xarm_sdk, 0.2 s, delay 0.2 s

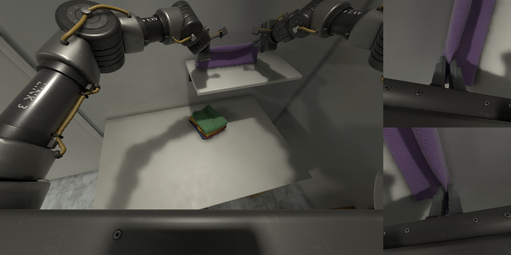R 857 -318 464, 80 13 -59, 57 14 81, 7. L 797 -74 463, 81 -27 -53, -57 -14 -81, 8. Base. Head 0 54. Camera 123 0 774, 58 0 -81, 0 -100 0
right.set_servo_cartesian([856.8, -318.2, 463.9, 126.0, 2.1, 101.0])
right.set_gripper_position(56)
left.set_servo_cartesian([797.3, -73.5, 462.9, -123.1, -15.6, -98.4])
left.set_gripper_position(62)
base.move(0.0, 0.0, 0.0)
head.move(0.0, 54.5)

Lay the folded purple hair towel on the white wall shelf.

right.set_servo_cartesian([822.3, -327.0, 436.0, 134.3, 2.2, 102.0])
left.set_servo_cartesian([762.2, -82.1, 435.8, -131.1, -17.9, -95.3])
left.set_gripper_position(37)
head.move(-0.1, 54.4)
